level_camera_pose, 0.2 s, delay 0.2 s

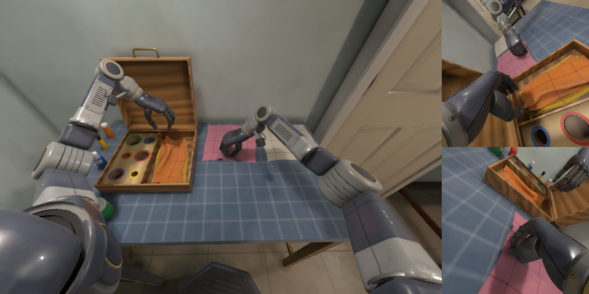R 42 520 453, -4 100 0, -100 -4 5, 3, tips 16 39 122, 21 56 124, 4 59 124, -13 59 122, -28 61 110. L -244 404 512, 0 100 0, -100 0 -10, 41, tips 15 -19 125, 21 -75 125, 4 -75 125, -13 -76 121, -27 -77 110. Base. Head 14 46. Camera 533, 0 72 69, 100 0 0
R510630363496600500400496505003t500500500i500500500m500500500r500500500l500500500 L439601378500600500400500490041t500500500i500500500m500500500r500500500l500500500 B500500500 E500500

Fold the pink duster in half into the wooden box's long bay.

R511632363496600500400496505000t500504500i500499500m500497499r500495500l500495500
